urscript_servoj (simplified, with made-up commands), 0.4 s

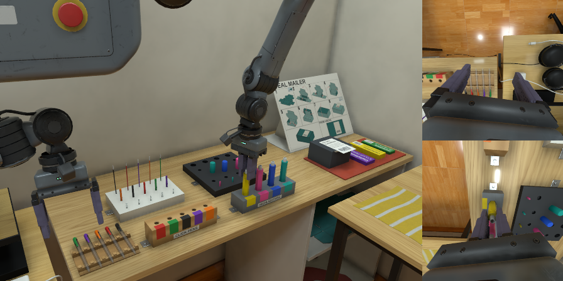R joints 11 99 -83 117 -19 -17 164, 122 -503 117, 0 0 -100, 92 39 0, 20. L joints -25 20 -68 127 -10 -101 76, -11 -13 170, -24 -6 -97, 4 100 -7, 94. Torso joints 583. Base. Camera -661 -22 624, 83 -38 -40, -41 -91 2
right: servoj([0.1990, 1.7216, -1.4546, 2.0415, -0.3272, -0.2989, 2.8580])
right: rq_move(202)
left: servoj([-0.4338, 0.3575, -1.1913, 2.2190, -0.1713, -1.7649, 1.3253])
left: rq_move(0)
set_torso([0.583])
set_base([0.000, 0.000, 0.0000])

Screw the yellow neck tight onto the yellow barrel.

right: servoj([0.1972, 1.7214, -1.4524, 2.0411, -0.3280, -0.2985, 2.8457])
right: rq_move(161)
set_base([0.000, 0.000, 0.0003])
